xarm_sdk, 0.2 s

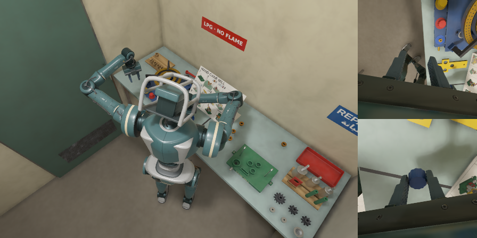R 371 -34 925, 1 -14 -99, 100 -2 1, 34. L 412 382 1166, 1 0 -100, 64 -77 0, 43. Base. Camera -452 -199 2153, 53 17 -83, 28 -96 -2
right.set_servo_cartesian([371.4, -33.9, 925.3, 179.5, 8.1, 89.0])
right.set_gripper_position(262)
left.set_servo_cartesian([411.5, 382.5, 1166.5, 179.7, -0.3, 39.7])
left.set_gripper_position(335)
base.move(0.0, 0.0, 0.0)

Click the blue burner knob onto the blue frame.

right.set_servo_cartesian([371.3, -33.1, 925.4, 179.5, 8.2, 89.0])
right.set_gripper_position(0)
left.set_servo_cartesian([411.4, 383.6, 1166.0, 179.7, -0.3, 39.7])
base.move(1.1, 13.3, 2.8)
